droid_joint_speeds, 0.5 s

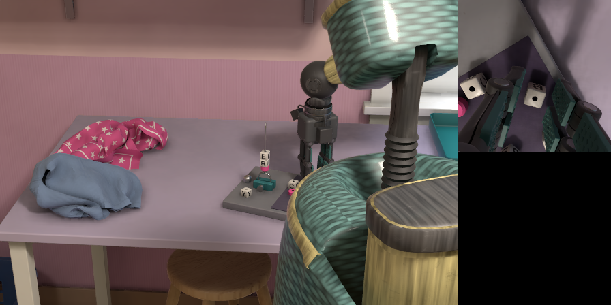R joints 136 30 34 107 -55 -57 45, 718 -181 54, 0 0 -100, 2 -100 0, 30. Torso joints 432. Camera -774 502 870, 86 -27 -43, -30 -95 -1

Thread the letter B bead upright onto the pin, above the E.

[-0.01, 0.00, -0.01, 0.00, 0.00, 0.01, 0.00, 0.89, 0.000]
